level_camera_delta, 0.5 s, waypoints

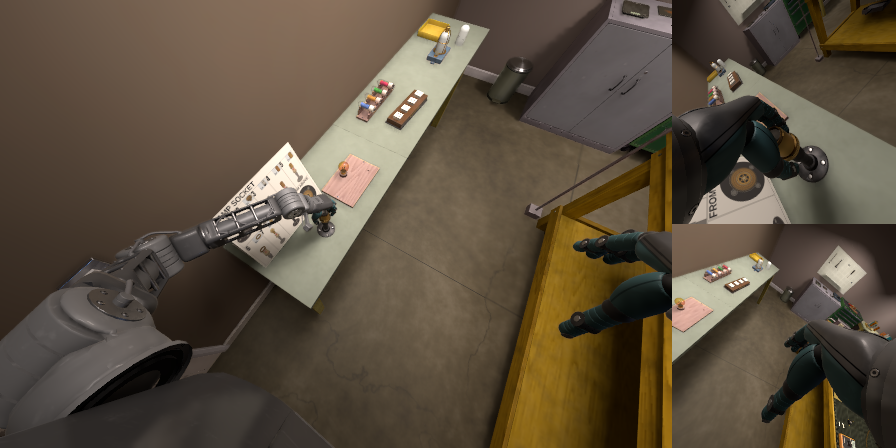R 300 280 49, 0 100 0, 57 0 82, 96, tips 15 -12 123, 21 106 124, 4 106 125, -13 107 122. L -46 765 390, 0 100 0, -77 0 -64, 51, tips 15 -13 125, 24 -80 126, 6 -80 125, -10 -40 66. Base. Camera 1747, 0 90 43, 100 0 0

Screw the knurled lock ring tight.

R500500500 L501502499500378502501t500500500i500500500r500500499 B500500500
